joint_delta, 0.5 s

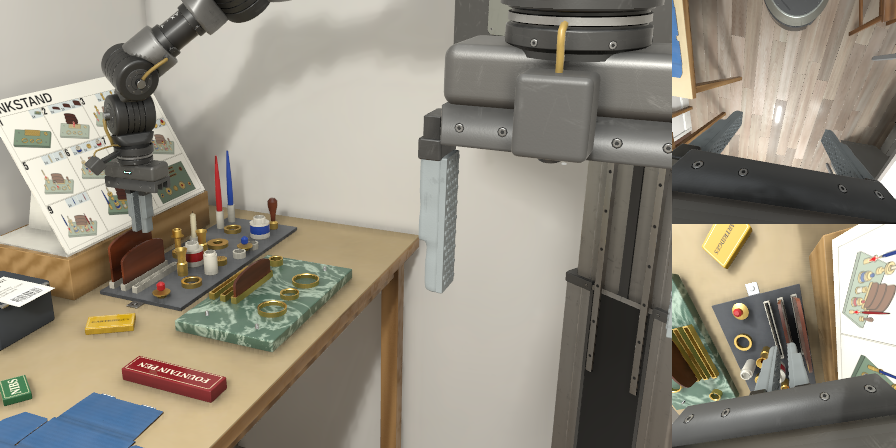R joints 74 64 -119 56 -48 17 -121, 424 -682 916, 0 1 -100, 53 -85 -1, 12. L joints 121 40 -127 85 -76 25 161, 570 395 1232, 0 0 -100, -50 87 0, 110. Torso joints 921. Base. Camera 858 633 1398, -52 -79 -34, -83 55 -1

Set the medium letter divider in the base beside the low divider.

R497491497479502509495500 L499499500498500501499500 B500500500
